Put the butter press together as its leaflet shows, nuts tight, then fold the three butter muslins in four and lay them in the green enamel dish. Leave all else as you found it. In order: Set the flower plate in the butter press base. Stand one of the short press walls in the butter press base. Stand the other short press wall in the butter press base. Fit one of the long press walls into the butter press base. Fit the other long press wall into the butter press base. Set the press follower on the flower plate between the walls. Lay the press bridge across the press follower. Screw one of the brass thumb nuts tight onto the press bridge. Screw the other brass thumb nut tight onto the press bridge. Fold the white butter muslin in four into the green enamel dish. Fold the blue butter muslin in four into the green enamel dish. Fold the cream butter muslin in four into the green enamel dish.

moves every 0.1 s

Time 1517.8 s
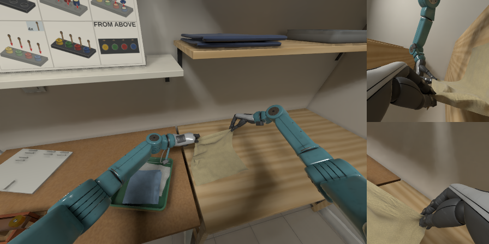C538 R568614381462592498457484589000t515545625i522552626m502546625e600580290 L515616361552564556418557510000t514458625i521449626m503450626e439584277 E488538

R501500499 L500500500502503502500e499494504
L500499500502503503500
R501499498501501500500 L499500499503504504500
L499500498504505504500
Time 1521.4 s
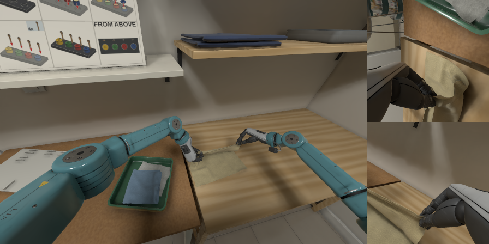C538 R573620360456588515467469589000t515545625i522552626m503546625e615587261 L518622344558564550481451585000t512458625i521450625m503448626e446562287 E488538

R503505491 L501505493507510507500
R502506492501501501500 L501505493507510507500
R502506492502501501500 L501506493506509507500
R502506491502502501500 L501506493506509507500
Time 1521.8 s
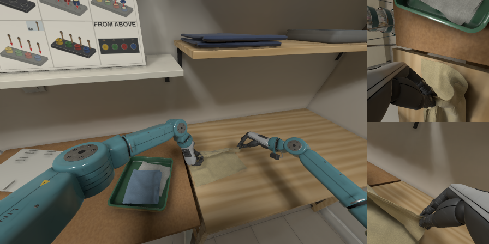C538 R574623356455588518469466589000t515545625i522552626m503546625e616588256 L518624341558566548499442581000t512458625i521450625m503448626e447561287 E488538

R503506491502502501500 L501505493506509506500e502503499
R502506492 L501505494506509506500e502506498
R502506493501501501500 L501505495505508505500
R502506494501501501500 L501505495504507505500
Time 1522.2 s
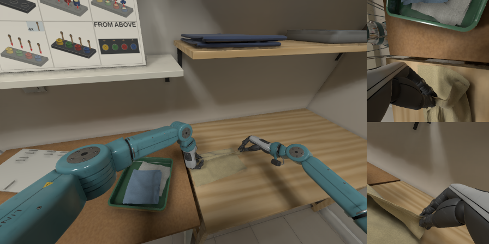C538 R575625353454587521472464589000t515545625i522552626m503546625e615590252 L519627339559567546514436575000t511457625i521450625m503448626e447562287 E488538

R502504494 L500504495504506505500
R501504495501501500500 L500504496504506504500
R501504496 L500503497503505503500e500505499
R501503496 L500503497502504503500
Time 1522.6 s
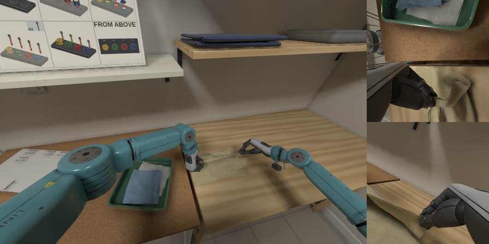C538 R575627351454586522473463589000t515545625i522552626m503546625e615591249 L519628337559567544524433570000t511457625i521451625m503448626e448563287 E488538

R501502497501500501500 L500502498502503502500
R501501498 L500501498502502502500
L499501499
hold
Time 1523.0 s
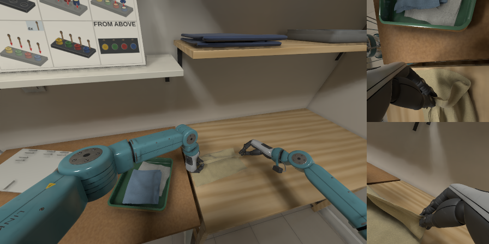C538 R576628350454585523473462588000t515545625i522552626m503546625e615592247 L520629336559568544528432568000t511457625i521451625m503448626e448563287 E488538

R500500500
hold
hold
R501502499 L500502498501501500500
R502504497500501500500 L501503497502503501500
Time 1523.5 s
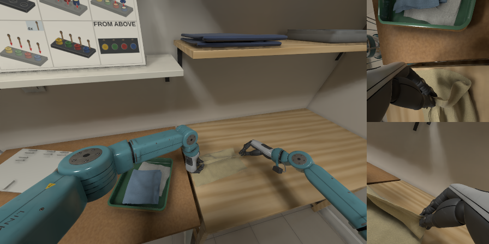C538 R576628349454585523474462588000t515545625i522552626m503546625e615592247 L520629336559568544529431567000t511457625i521451625m503448626e448563287 E488538

R503506495501501500500 L501506495503505501500
R504508494501501500500 L502507493504506501500e496508497
R504509493501501500500 L502508492505506501500e496511496
R503509493501501500500 L503508492505507501500e496509497
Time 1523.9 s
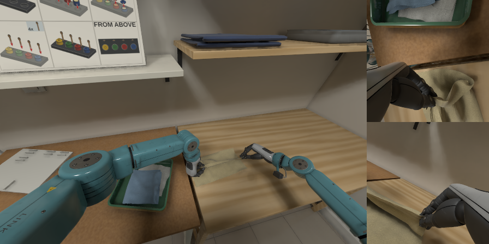C538 R577632347454585525475460588000t515545625i522552626m503546625e613593244 L521633333562566543535428560000t511457625i521451625m503448626e447566286 E488538

R503510493501502500500 L503508493506507501500e497507498
R504510494501502500500 L502509493505507502500
R504509493502501501500 L502508493505506501500
R503510493502501501500 L502508494504506500500e497508498
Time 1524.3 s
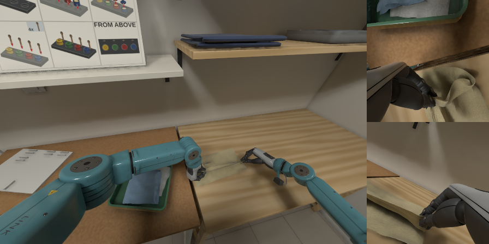C538 R578636344454584528477458588000t515545625i522552626m503546625e611596240 L522636330565563542542424550000t511457625i521451625m503448626e446569285 E488538

R503510493502502501500 L501508494504506500500e497511497
R503510494 L502508494503505500500e498510496
R503507495501501500500 L502506496503504500500e499506497
R502505497501501500500 L501504497502503500500
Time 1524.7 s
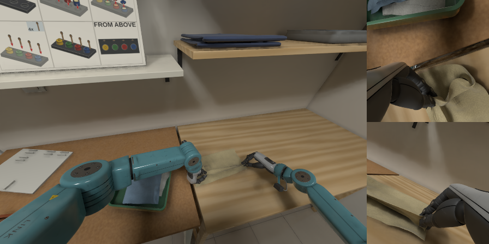C538 R579640342454583531479456588000t515545625i522552626m503546625e608598237 L523639328568562540545422544000t511457625i521451625m503448626e445573283 E488538

hold
R500501499 L499501500
hold
hold
Li497520490m502512494
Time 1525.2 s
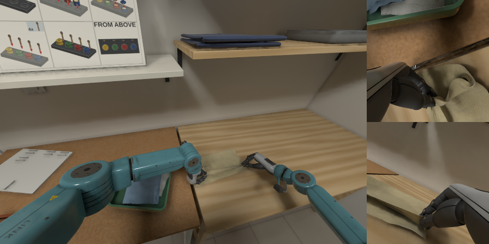C538 R579640341454583531480456588000t515545625i522552626m503546625e608599236 L523639328568561540545422543000t511457625i521451625m503448626e445573283 E488538

Lt506478491i498513494m501507496
Lt505497497i499498499m501497498
Lt504510499i500488501m500491499
Lt506513500i502489500m501491499
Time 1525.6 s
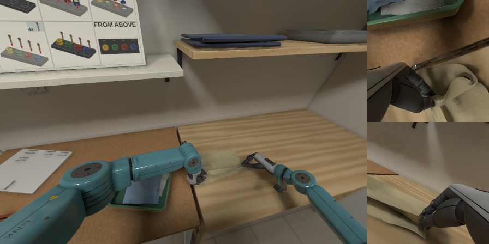C538 R579640341454583531480456588000t515545625i522552626m503546625e608599236 L523639328568561540545422543000t511459624i520447625m504443626e445573283 E488538

Lt505513501i502487500m500493500
R500500500 Lt501506500i501494499m500497500
Lt500501500i500498500
Lm500501500
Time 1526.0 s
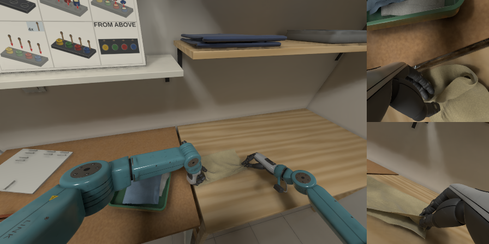C538 R580640341454583531480456588000t515545625i522552626m503546625e608599236 L523639328568561540545422543019t516470624i522436625m504436625e445573283 E488538

hold
Li500501500
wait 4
L499500499
L496500498
L493500497
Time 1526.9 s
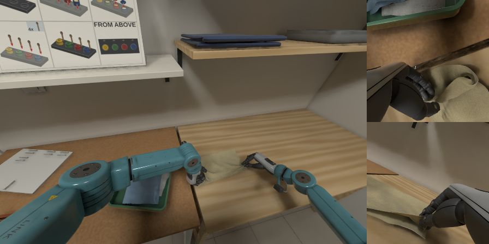C538 R580640341454583531480456588000t515545625i522552626m503546625e608599236 L523639327568561540545422543017t516469624i521437625m504437625e444573283 E488538

L491499497
L491499496
L490499496
L490499496
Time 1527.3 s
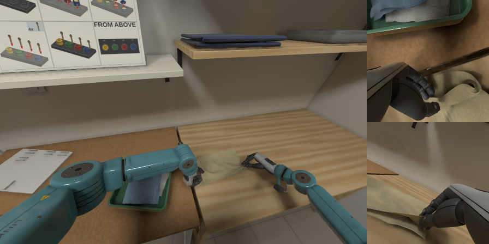C538 R580640341454583531480456588000t515545625i522552626m503546625e608599236 L519639326568561540545422543017t516469624i521437625m504437625e439573283 E488538

L490498497
L490497497498498500500
L490496498497496501500
L492495498496495501500
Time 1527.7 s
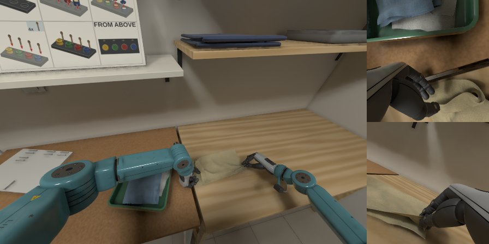C538 R580640341454583531480456588000t515545625i522552626m503546625e608599236 L514638325567563540544423546017t516469624i521437625m504437625e434572283 E488538

L492494498496494500500
L492492498497495500500
L492491499497495500500
L493492499496495501500
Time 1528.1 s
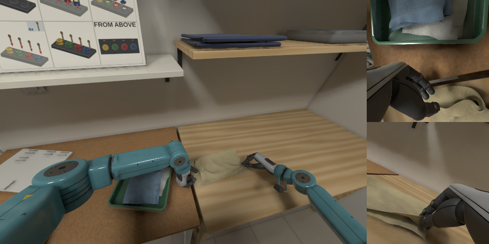C538 R580640341454583531480456588000t515545625i522552626m503546625e608599236 L511634324563565542541426553017t516469624i521437625m504437625e431571283 E488538

L494492499497496501500
L496493500498497500500
L497495500498498500500
hold
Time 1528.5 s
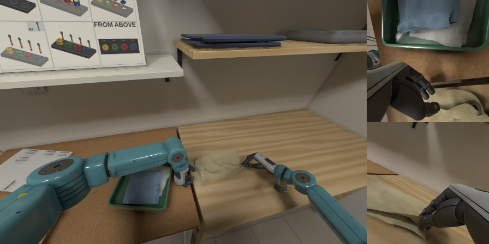C538 R580640341454583531480456588000t515545625i522552626m503546625e608599236 L509632324561567543538428558017t516469624i521437625m504437625e430570284 E488538

hold
hold
R500499500 L500499500
Re505501500 Le498502503
R500499500e507503499 Le496505505
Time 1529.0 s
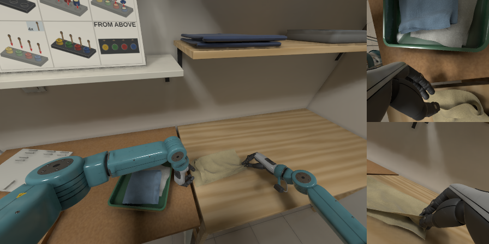C538 R580639341454583531480456587000t515545625i522552626m503546625e609598236 L509631323561567543538428558017t516469624i521437625m504437625e430569284 E488538

Re508506499 Le495508506
Re508507499 Le495509507
Re509508499 Le495511508
Re509507499 L500499500e495511508
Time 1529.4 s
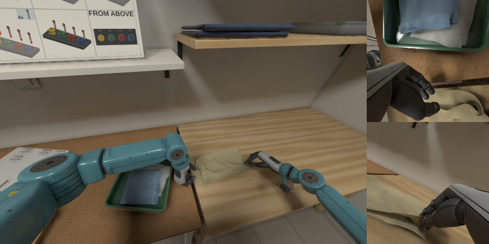C538 R580632338454583531480456588000t515545625i522552626m503546625e613594232 L509624321561567543538428558017t516469624i521437625m504437625e429566284 E488538

Re507507500 Le496510507
R500500500e505506500 L500500500e497508506
R500501500e503505500 Le498506505
R500501500500500501500e502503500 L500501500
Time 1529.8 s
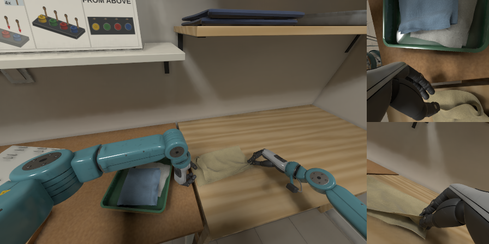C538 R581626336454583531480456588000t515545625i522552626m503546625e616590230 L510618318561567543538428558017t516469624i521437625m504437625e428564284 E488538

Re500501500
hold
hold
hold
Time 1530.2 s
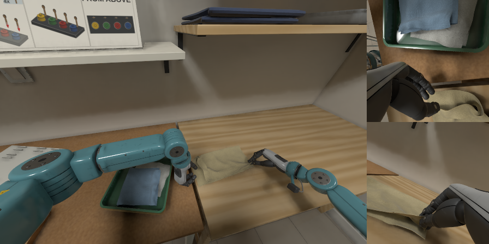C538 R581626335454583531480456588000t515545625i522552626m503546625e616590230 L510617318561567543538428558017t516469624i521437625m504437625e428564284 E488538

hold
L500499500500498500500t500503500i500497500m500497500
L499498500499497501500t500509500i500491500m500491500
L499496500499496502500t500514500i500486500m500486500
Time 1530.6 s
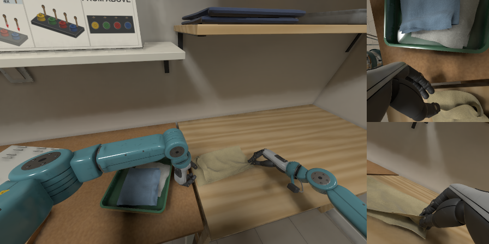C538 R581626335454583531480456588000t515545625i522552626m503546625e616590229 L509617318559568544537429559023t515472624i521434625m504434625e428564284 E488538

L499496499499495502500t500517500i500483500m500485500
L499495499499494502500t500518500i500482500m500483500
L498494499498494503500t500513500i500487500m500487500
L497493499498493504500t500508500
